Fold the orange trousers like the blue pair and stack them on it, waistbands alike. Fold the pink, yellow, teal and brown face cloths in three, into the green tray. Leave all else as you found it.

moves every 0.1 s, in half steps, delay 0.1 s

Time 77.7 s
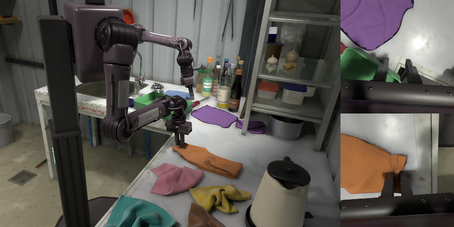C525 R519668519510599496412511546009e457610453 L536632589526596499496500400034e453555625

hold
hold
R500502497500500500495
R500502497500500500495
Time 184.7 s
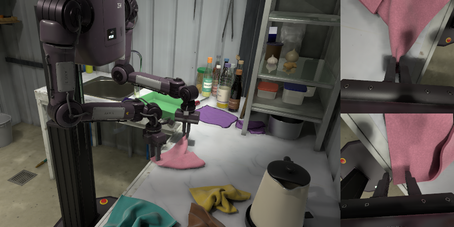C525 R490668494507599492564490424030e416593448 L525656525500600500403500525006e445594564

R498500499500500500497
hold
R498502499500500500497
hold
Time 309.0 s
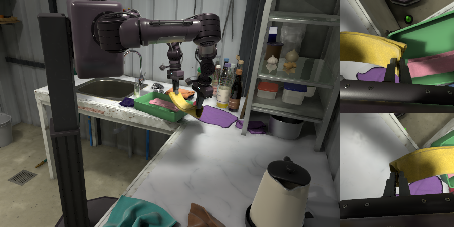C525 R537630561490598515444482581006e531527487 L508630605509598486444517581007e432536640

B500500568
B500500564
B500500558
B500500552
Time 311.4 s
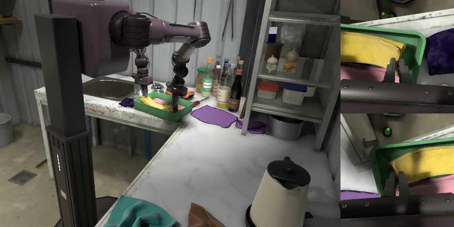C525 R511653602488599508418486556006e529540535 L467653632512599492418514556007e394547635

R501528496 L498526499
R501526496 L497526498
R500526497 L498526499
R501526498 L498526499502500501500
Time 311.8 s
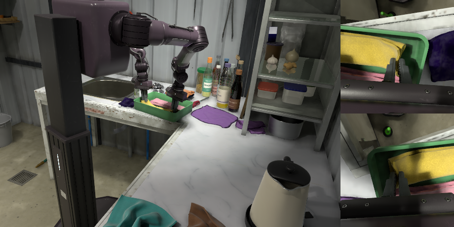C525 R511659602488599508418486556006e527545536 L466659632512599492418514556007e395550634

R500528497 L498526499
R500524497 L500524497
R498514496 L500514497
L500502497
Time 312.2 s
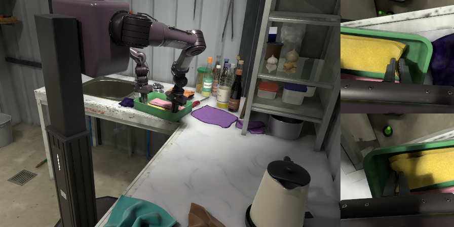C525 R511664602488599508418486556006e525548537 L466664632511599492418514556007e397553633

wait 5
L498498499
hold
R498498499
hold
R500498497
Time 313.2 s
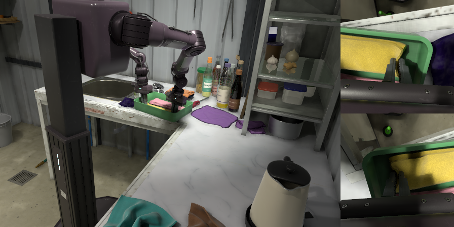C525 R511664602488599508418486556006e525548537 L466664632511599492418514556007e397553633

L498498499
R504500495498500499500 L497500500502500501500
R504500495498500496500 L497500500
L498500499500500503500
hold
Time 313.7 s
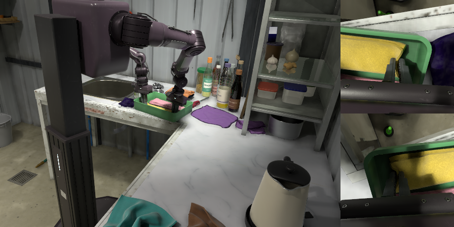C525 R511664602490599507418488556006e525548538 L466664633511599493418513556007e397553633

hold
R500498497500500500518 L498498499501500498517
hold
hold
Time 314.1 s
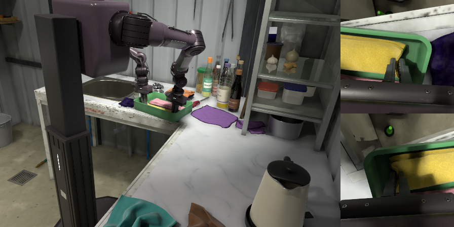C525 R511664602490599507418488556006e525548538 L466664633511599493418513556007e397553633

hold
hold
hold
hold
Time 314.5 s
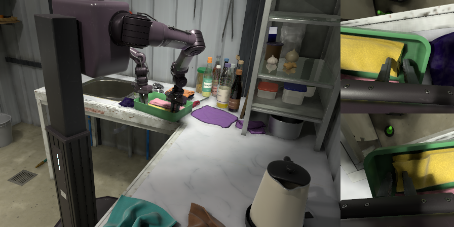C525 R511664602490599507418488556024e525548538 L466664633511599493418513556024e397553633

hold
R500492497498500499500 L498490496500500503500
R502482497498500496500 L497482498502500504500
R504478495498500496500 L497478500505500504500
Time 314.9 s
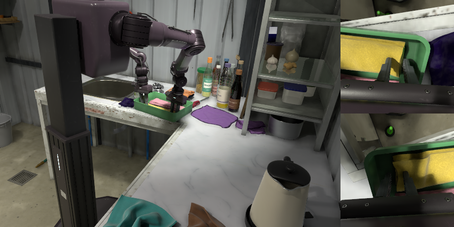C525 R512662602491599506418490556024e525547538 L466663633509599494418511556024e397552634

R502478494497500498500 L496478499504500505500e512484501
R500472497497500498500 L498470499502500504500
R501464498498500496500 L503462500502500504500
R501460498498500496500 L500460500502500504500
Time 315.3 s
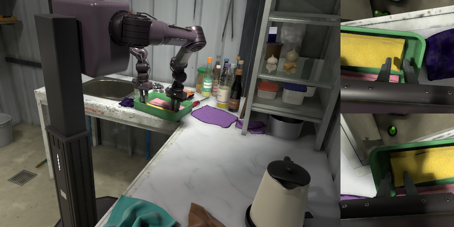C525 R512657602494600504417493556024e525543538 L465656633506600496417507556024e398548635

R501458498498500496500 L501460498503500502500
R500460500e498474509 L501460498503500502500
R502460501498500499500 L502458501502500504500
R502458504497500498500 L503458502
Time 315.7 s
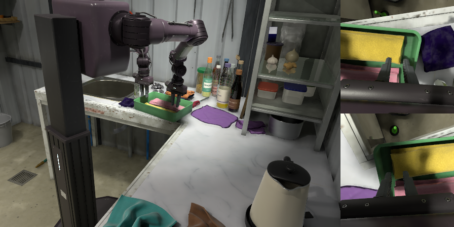C525 R512648602496600503417495556024e526536538 L466648634504600498417504556024e397544635

R502462501 L506462502502500501500
R500478500 L503478500
L500492497
R500498497
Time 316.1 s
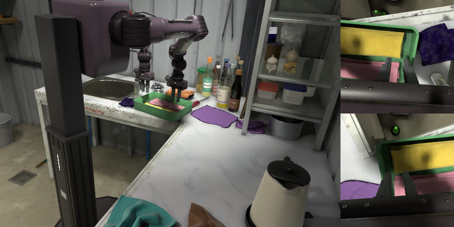C525 R513643603497600502417496556024e526533539 L466643634503600498417504556024e397541636

hold
R499498494500502500514 L501498496500500500514
R497498488502516501500 L511498489500504500500
R496496479503530502500 L523496480501508498500
R495496474503536502500 L528496474502508497500
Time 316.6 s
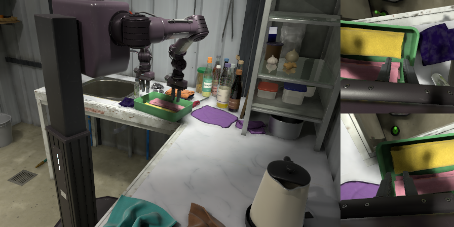C525 R512642602496600503422496563024e529534536 L468643633503600498418504558032e399541635

R495496474502536504500 L528496474502508497500
R493496477504536505500 L527496475502508497500
R493496477502536504500 L527494478501508496500
R493496477502536504500 L527496478501508496500
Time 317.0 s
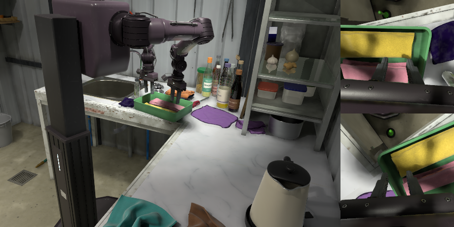C525 R511642597495600506443492582038e533536529 L475642628506600499422505563038e404542634

R493496477503536502500 L526496477502508497500e529498492
R494496475503536502500 L527496475501510498500e529494492
R494496475502536504500e513506477 L527494478501510496500
R494496475502536504500 L527496478501508496500
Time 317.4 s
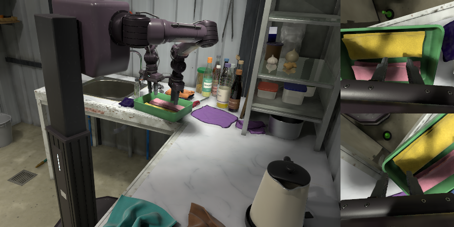C525 R510641592494599510469489594038e537537523 L481641623508600499427506568038e409541633

R494496478504534505500 L527494478502508497500
R493498477502534504500 L526496477502508497500
R493494477502536504500 L526496477501508496500
R493496477502536504500 L524496478500508497500
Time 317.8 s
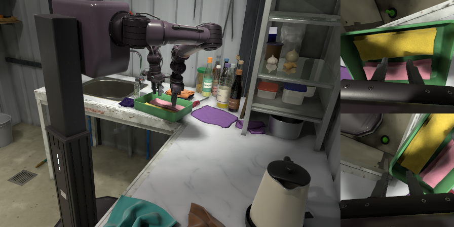C525 R509640587494599513496487599038e540539516 L487641619511599500432507573038e413541631

R494496478503536502500 L526494477501508498500
R494496478503536502500 L526494477502508497500
R493496477502536504500 L527496478501508496500
R493496477502536504500 L527496478501508496500
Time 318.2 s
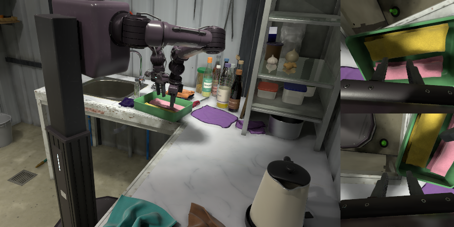C525 R508640582496599516524485596038e542541510 L493640614513599500437508577038e419542629

R493496477502534504500e506502479 L526496477501508496500
R493496477502534504500 L526496477502508497500
R494496478503536502500 L524496478502508497500
R493498477503536502500 L524494478501508496500
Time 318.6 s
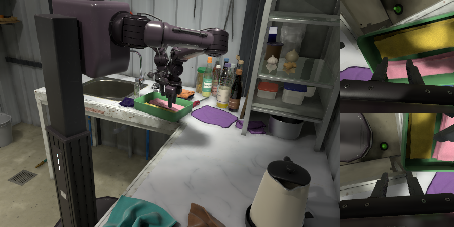C525 R507639577498598519550484585038e543542504 L500639609515599500442509581038e423542626

R494496478502536504500 L524494478501508496500
R494494478502536504500 L526496477501510496500
R494496475502536504500 L527496478502508497500
R493496477503536502500 L526496477502508497500
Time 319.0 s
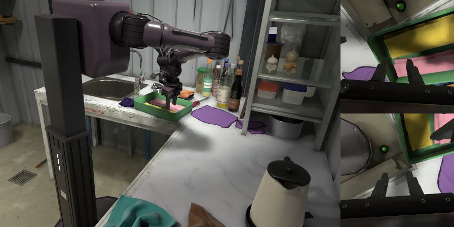C525 R506638572501598521572485568038e544544499 L506639604518598500448510585038e428542623

R494496478503536502500 L524496478501508496500
R493496477502534504500e503498487 L524496478501508496500
R493496477502534504500 L524494478501508496500
R493496479502536504500 L524496478502508497500
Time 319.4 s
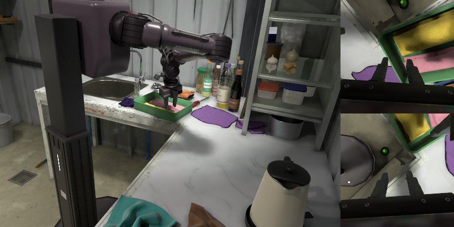C525 R505638567504597523588486545038e545545495 L512638600521598500453510588038e433542620

R493496477502536504500 L524496478502508497500
R494496475503536502500 L524496478501508496500
R493496477503536502500 L524494478501508496500
R492496478502536504500 L524494478500508497500
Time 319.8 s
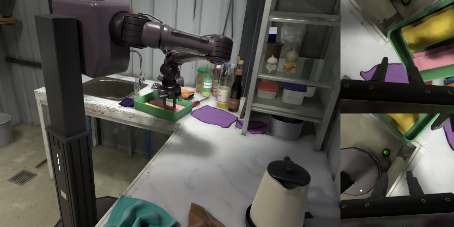C525 R504637562508597523598488518038e545546492 L518638595523597500459510591038e437542616

R493496479502532504500 L523496480500508497500
R494498488502520501500 L513498487501506498500
L501498496501502498500
hold
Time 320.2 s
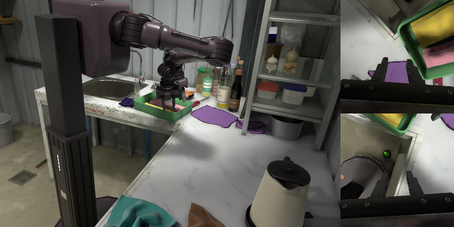C525 R503637558510597523599490499038e544547491 L523637591524597499464510593038e440542614

R497498500 L496498502
hold
hold
L496498499
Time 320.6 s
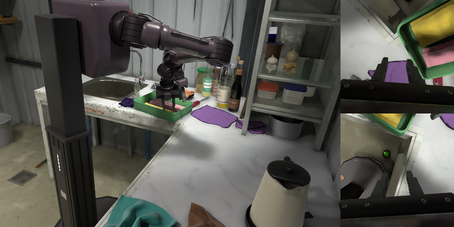C525 R503637559510597523599490499038e544547491 L523637592525597499464510593038e440542614

R494498501
hold
hold
hold
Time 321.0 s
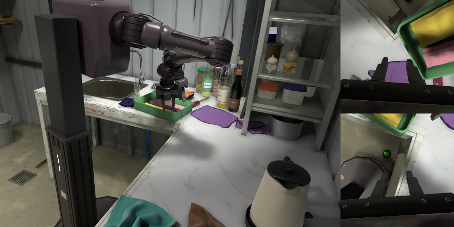C525 R503637559510597523599490499038e544547491 L522637592525597499464510593038e439542614

hold
B500500497
B500500490
B500500482
B500500475
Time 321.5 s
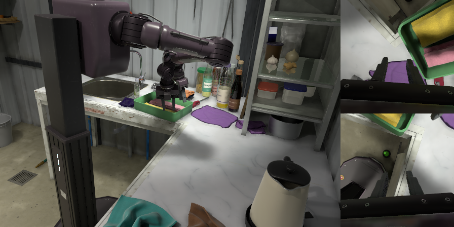C525 R504637557511597522599490497038e544547487 L524637590525597498466510593038e442542613

B500500469
B500500463
B500500456
B500500450
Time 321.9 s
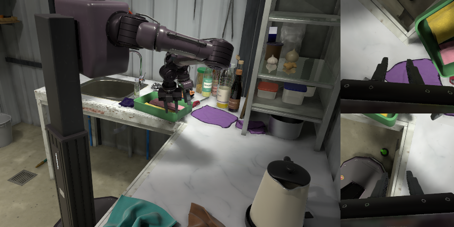C525 R508637548513597521599490487038e540547473 L532637578524597496475510596038e454542610

B500500445
B500500440
B500500435
B500500431
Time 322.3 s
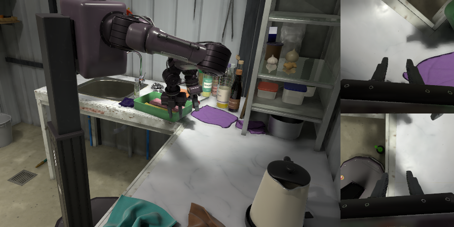C525 R513637531517597519595490469038e531547451 L542637557523597492493510599038e471542601

B500500427
B500500424
B500500421
B500500420
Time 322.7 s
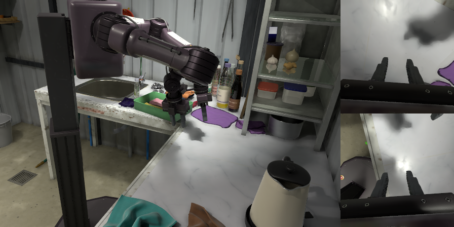C525 R515637508520597514585490449038e514547426 L549637527521597487516510598038e491542586

B500500419
B500500418
B500500418
B500500418
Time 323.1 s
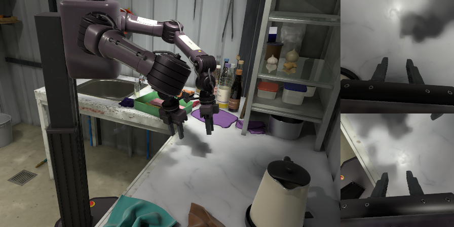C525 R511637484523597509570490429038e489547405 L548637494517597482540510591038e507542565

B500500420
B500500422
B500500424
B500500427
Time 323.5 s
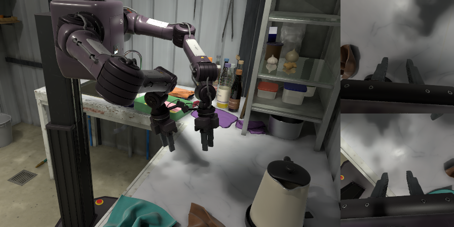C525 R502637462525597503550490414038e461547390 L540637462512597478561510579038e517542542

B500500431
B500500436
B500500440
B500500445
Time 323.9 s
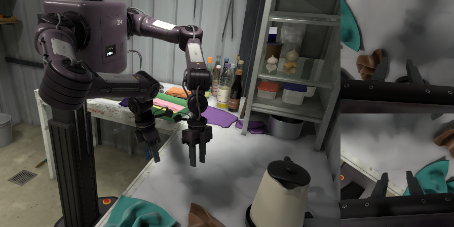C525 R489637445525597498531490405038e436547384 L527637437507597476576510564038e521542521

B500500450
B500500456
B500500463
B500500470
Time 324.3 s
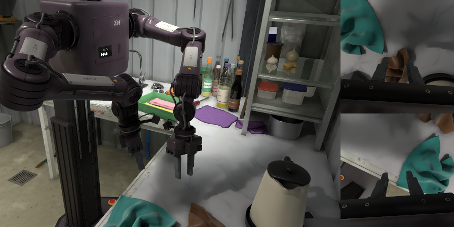C525 R478637435524597494516490402038e418547383 L514637422503597476585510552038e522542506

B500500476
B500500483
B500500490
hold
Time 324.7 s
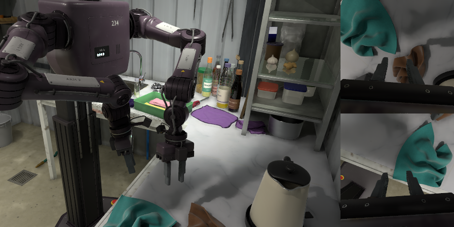C525 R473637431524597492510490401038e411547383 L508637416502597475588510546038e521542500

hold
R496524502500512500500 L499524494
R494550501499524502500 L501548486
R493558499500528503500 L499558482502500501500
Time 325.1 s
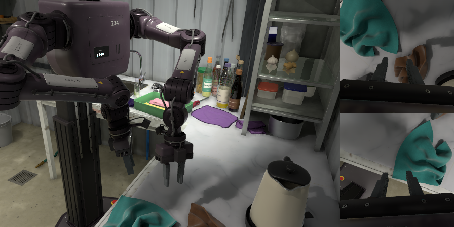C525 R473641431523597491503490401038e412551384 L508641414502597476588510546038e519546498

R494556498502528501500 L502556481
R493558499499528502500 L501556483500498500500
R492556501499526502500 L499554484500498500500
R495546504500514500500e510518510 L498544493
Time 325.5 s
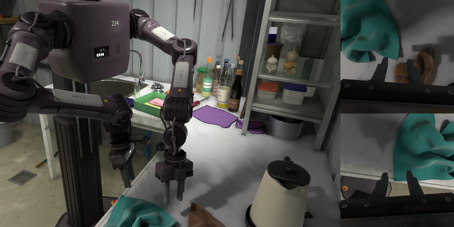C525 R471654430519597486482490402038e414558387 L508654409501597477588510547038e509554492

R499534502 L500534500
R500530503 L499532504
R499530502 L499528504
R499518502 L500516503
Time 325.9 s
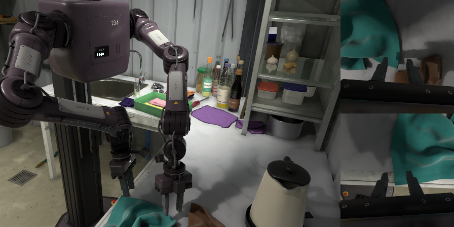C525 R471663430518597486478490403038e415561388 L508663409501597477588510547038e504558490

hold
hold
L499496504
R500498503
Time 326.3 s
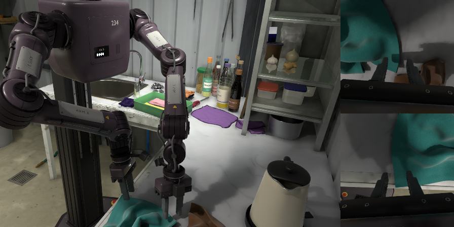C525 R471664430518597486478490403038e415561388 L509664408501597477588510547038e504559490

R500506503 L499504504
R500514503 L499512504
R499516502 L498516503
R499514502 L498514503
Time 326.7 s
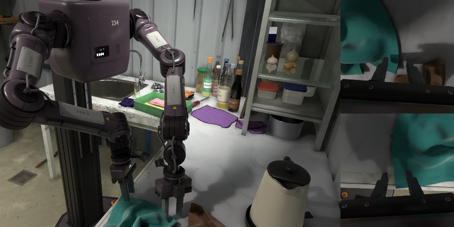C525 R471666430518597486478490403038e415562388 L509666408501597477588510547038e502561489

R499508504 L499508504
hold
hold
hold
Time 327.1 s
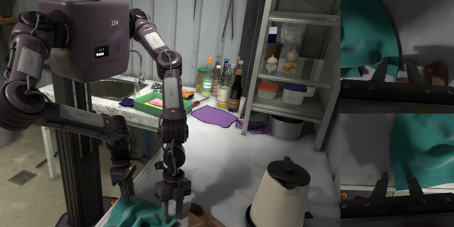C525 R471668430518597486478490403037e415563389 L508668408501597477588510547038e500562489

L499500504e491514498
Le490520503
Le490522503
Le489520504
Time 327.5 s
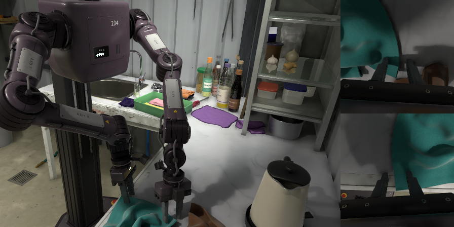C525 R471668430518597486478490403037e415563389 L509668408501597477588510547038e500564490

Le491520505
Le491520505
Le492520507
Le492520507
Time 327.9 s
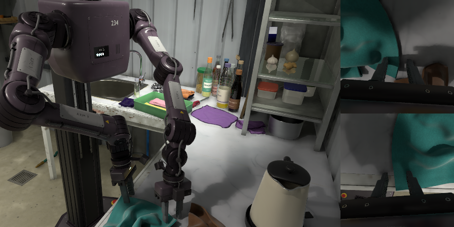C525 R471668430518597486478490403037e415563389 L509668408502597477588510547038e499569492

Le494520508
Le493520509
Le491522511
Le490522510
